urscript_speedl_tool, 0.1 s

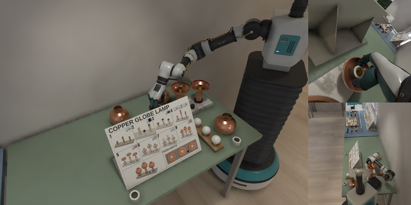R -9 742 858, 0 100 1, -61 1 -79, 48, tips 15 16 124, 24 78 126, 7 78 126, -10 41 63, -22 40 57. Base. Camera 857, -3 64 77, 100 5 0

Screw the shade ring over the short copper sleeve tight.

speedl(in_tool([-0.003, -0.001, 0.004, 0.01, 0.00, -1.34]), a=5)
rq_move(129)
set_thumb([0.000, 0.000, 0.000])
set_index([0.000, 0.000, 0.000])
set_middle([0.000, 0.000, 0.000])
set_ring([0.000, 0.000, 0.000])
set_little([0.004, 0.000, 0.016])
set_base([0.000, 0.000, 0.00])
